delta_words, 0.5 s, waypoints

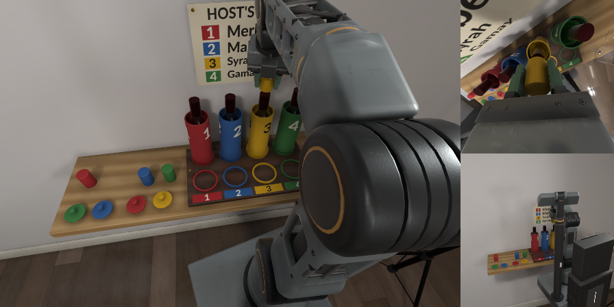R 92 294 481, 6 95 30, 98 0 -19, 35. Base. Camera 592, 0 77 64, 100 0 0

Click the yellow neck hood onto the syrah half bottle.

R down 17 close 35 B500500500
